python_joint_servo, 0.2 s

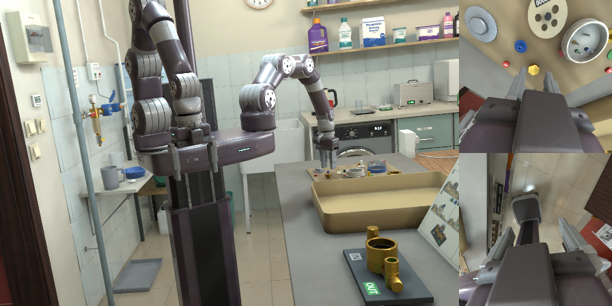R joints -6 0 19 130 0 31 6, 309 -159 1133, 0 0 -100, 0 -100 0, 94. L joints 112 51 30 69 0 31 -12, -112 610 925, 0 0 -100, 98 19 0, 39. Torso joints 849. Base. Camera 1350 -543 1394, -89 42 -20, 44 89 -11
right.servo_j([-0.111, -0.005, 0.331, 2.276, -0.001, 0.540, 0.112])
right.gripper.move(0.094)
left.servo_j([1.961, 0.890, 0.517, 1.199, 0.008, 0.537, -0.204])
left.gripper.move(0.039)
torso.move(0.849)
base.move(0.000, 0.000, 0.000)

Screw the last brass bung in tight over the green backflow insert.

left.servo_j([1.963, 0.899, 0.518, 1.194, 0.009, 0.532, -0.206])
